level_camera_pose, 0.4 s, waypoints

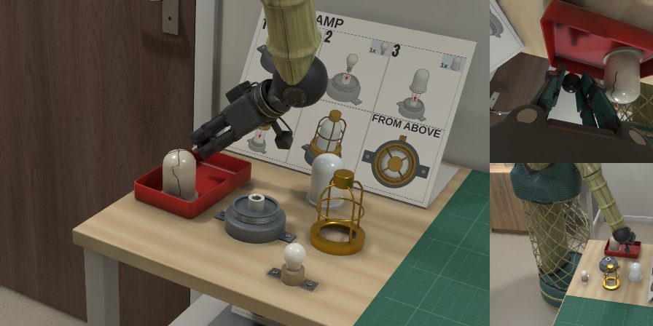R -33 593 1299, -61 67 43, -58 0 -82, 29. Camera 678, 2 44 90, 100 -5 0
R492648575439567543442500418029

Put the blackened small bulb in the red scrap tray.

R492657575439567543442500418026
